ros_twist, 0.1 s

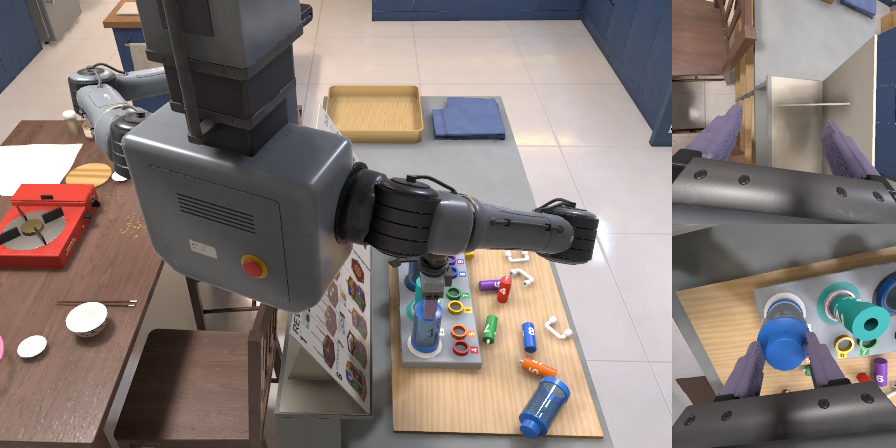R 343 -224 193, -1 0 -100, 92 39 -1, 50. L 609 327 389, 52 -22 -83, 19 -91 36, 94. Base. Camera -638 -470 1304, 68 34 -65, 43 -90 -2

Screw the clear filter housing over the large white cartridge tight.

right_twist: {linear: {x: 0.002, y: 0.005, z: -0.005}, angular: {x: -0.01, y: 0.03, z: 0.00}}
right_gripper: {position: 0.035}
left_twist: {linear: {x: 0.000, y: 0.000, z: 0.000}, angular: {x: 0.00, y: 0.00, z: 0.00}}
left_gripper: {position: 0.094}
cmd_vel: {linear: {x: 0.000, y: 0.000}, angular: {z: 0.00}}
